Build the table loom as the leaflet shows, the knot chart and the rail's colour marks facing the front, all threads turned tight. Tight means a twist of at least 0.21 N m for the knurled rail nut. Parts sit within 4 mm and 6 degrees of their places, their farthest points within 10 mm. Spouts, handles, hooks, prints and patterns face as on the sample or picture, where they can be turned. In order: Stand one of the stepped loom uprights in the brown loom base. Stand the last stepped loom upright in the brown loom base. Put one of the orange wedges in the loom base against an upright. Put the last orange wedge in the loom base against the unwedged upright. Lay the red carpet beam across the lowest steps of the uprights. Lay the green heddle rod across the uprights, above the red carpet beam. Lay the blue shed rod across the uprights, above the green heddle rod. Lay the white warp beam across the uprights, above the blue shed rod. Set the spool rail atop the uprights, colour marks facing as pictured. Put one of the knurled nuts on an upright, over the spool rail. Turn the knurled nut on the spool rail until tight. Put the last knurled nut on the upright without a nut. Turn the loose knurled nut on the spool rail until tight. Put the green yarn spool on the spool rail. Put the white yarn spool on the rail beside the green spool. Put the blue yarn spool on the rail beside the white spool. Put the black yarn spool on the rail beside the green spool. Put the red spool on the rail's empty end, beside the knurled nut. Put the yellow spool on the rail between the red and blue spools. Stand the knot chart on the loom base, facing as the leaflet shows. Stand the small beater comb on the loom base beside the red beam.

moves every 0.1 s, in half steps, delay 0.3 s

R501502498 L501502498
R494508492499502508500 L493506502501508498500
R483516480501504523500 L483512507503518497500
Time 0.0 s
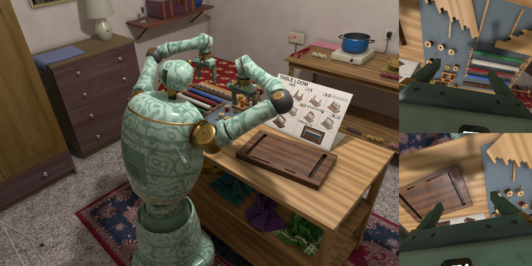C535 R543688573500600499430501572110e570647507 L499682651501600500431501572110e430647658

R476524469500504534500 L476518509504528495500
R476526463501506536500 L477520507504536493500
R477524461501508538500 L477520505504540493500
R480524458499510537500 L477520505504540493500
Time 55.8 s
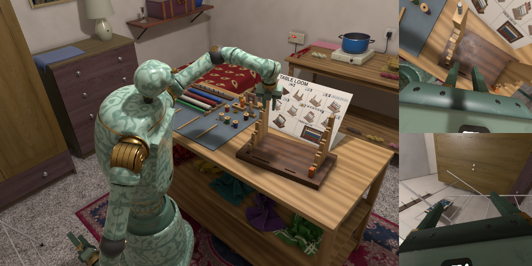C535 R342775467428459557494584553110e408733421 L568682564508598520593500463030e515630599

hold
hold
hold
hold
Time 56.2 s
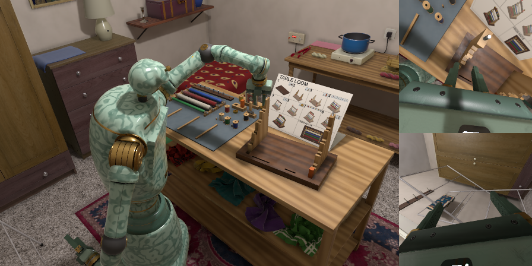C535 R340775464426459553491584553110e408733423 L562682573507598521595500468030e503631608

hold
L497496529500502500500
L493488561500506500500
L490486591500510500500
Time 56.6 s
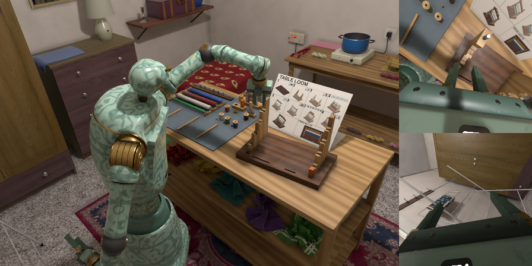C535 R340775464426459553491584553110e408733423 L562682573507598521595500468030e503630608

L489490608500512500506
L489498614500512500500
L487506615500512500500
L487512615500514500500
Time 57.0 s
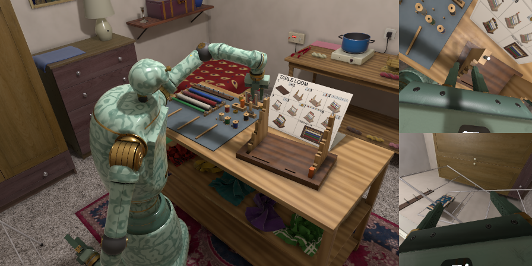C535 R340775464426459553491584553110e408733423 L560680587508598520593500463030e499631616

L489518616500514500500
L490528612500514500500
L488534610502512501500e460532546
L489540608502512501500e463528539
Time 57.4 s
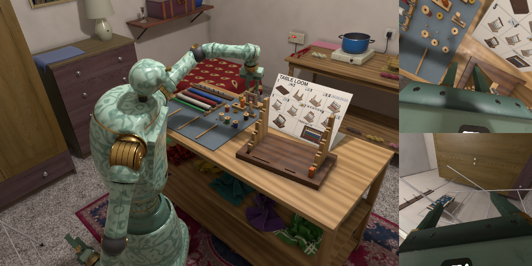C535 R340775464426459553491584553110e408733423 L558681611511598519589499454036e491638632

L490544606500514500500
L490552604500514500500
L490558599500514500500
L491566596500514500500
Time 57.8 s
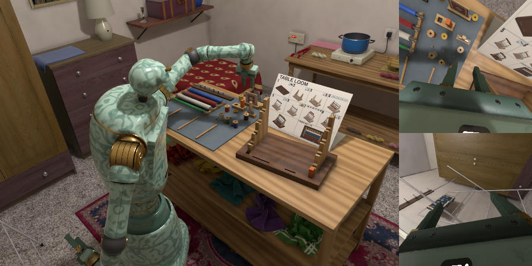C535 R340775464426459553491584553110e408733423 L556688634512598518584500446036e482646643

L491570589500512500500
L493574582501512498500
L495578570501512498500
L495576555501512498500
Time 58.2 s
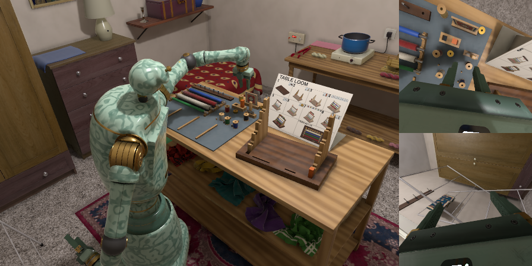C535 R340775464426459553491584553110e408733423 L554700655513598516578500438036e476655649

L496570541500510500500
L499556523
L499540508501502498500
L499522502
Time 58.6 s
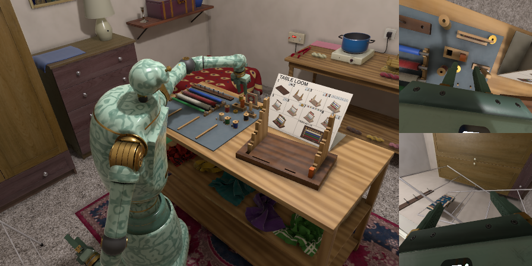C535 R340775464426459553491584553110e408733423 L552716668515598515573499432036e473661651

hold
hold
hold
hold
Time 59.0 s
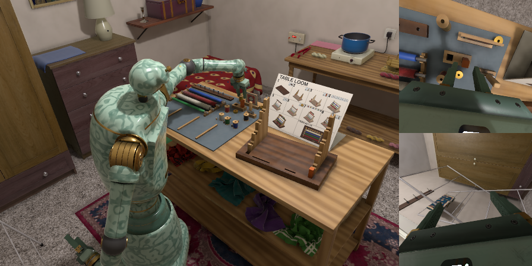C535 R340775464426459553491584553110e408733423 L552722671516598515572499430036e473664652

L501524498
L501546498e505500497
L503556499
L502550501500502500500
L498542499
L500530500
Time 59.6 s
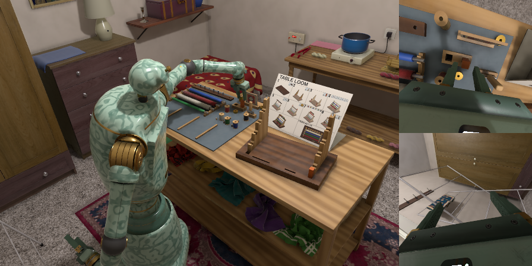C535 R340775464426459553491584553110e408733423 L552727670515598515572499430036e473665651

L500516500
L500508500
hold
hold
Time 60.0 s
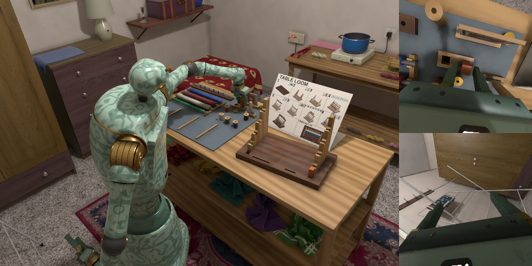C535 R340775464426459553491584553110e408733423 L552735670515598515571499430036e475666651

L500502500500500500464
hold
hold
hold
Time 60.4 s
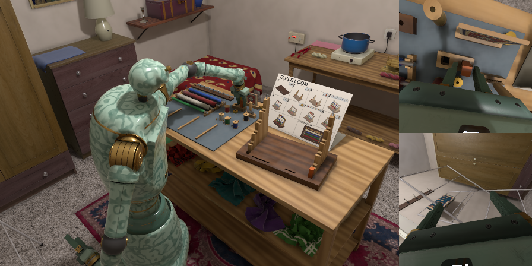C535 R340775464426459553491584553110e408733423 L552736670515598515571499430036e475667651

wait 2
L500480500
L500460500
L499450497
L496452492
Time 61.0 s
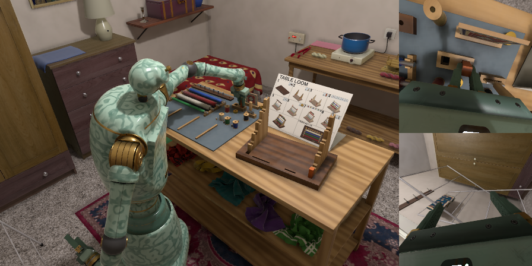C535 R340775464426459553491584553110e408733423 L552736670515598515571499430017e475667650

L491456476
L482458457500498500500
L476458431
L471456411499498502500
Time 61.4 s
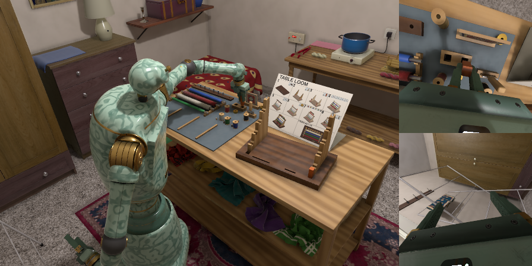C535 R340775464426459553491584553110e408733423 L552727670516598515571499430017e473664652

L473458401499496502500
L473464399
L476468396e507480498
L479470393497498501500e519474493
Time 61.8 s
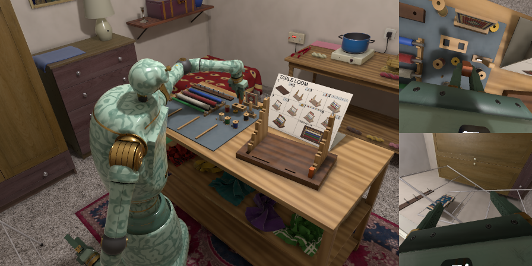C535 R340775464426459553491584553110e408733423 L548717657516598515572499431017e468663654

L482472391499496502500e530472486
L484474390499496502500e535472482
L486476391e540464473
L487480389497498501500
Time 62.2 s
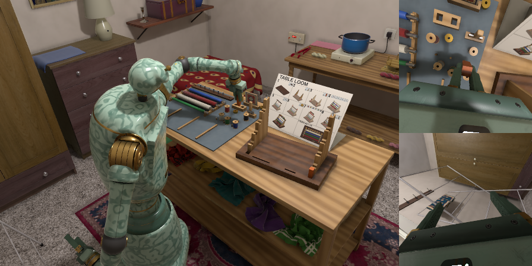C535 R340775464426459553491584553110e408733423 L543709635516598516573499432017e468660654

L491484388
L496486387499496502500
L498488386
L500492387
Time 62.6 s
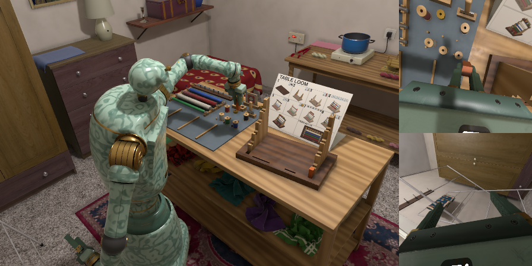C535 R340775464426459553491584553110e408733423 L540704613515598516575499434017e476654649

L501500389498498499500e557456432
L505506392
L508512402498498499500
L507520410
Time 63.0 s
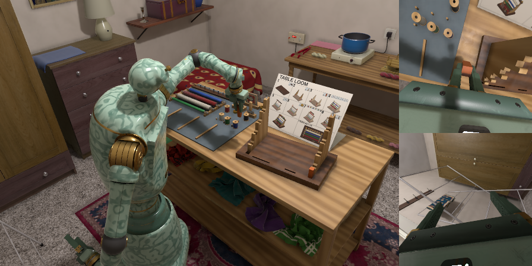C535 R340775464426459553491584553110e408733423 L540701589514598517576500435017e489646638

L508528423498498499500
L509532432
L511538445498498499500
L508544454
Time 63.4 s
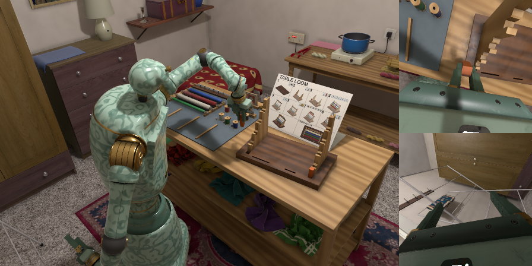C535 R340775464426459553491584553110e408733423 L541702569514598516577500436017e500641623

L508550463500498500500
L506554468
L505560478
L502560486
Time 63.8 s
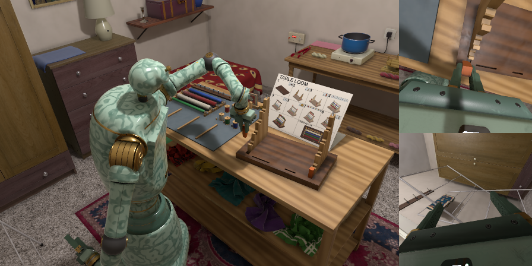C535 R340775464426459553491584553110e408733423 L543710556513598516578500437017e507644612

L500548494
L499534497498498499500
L500518500
hold
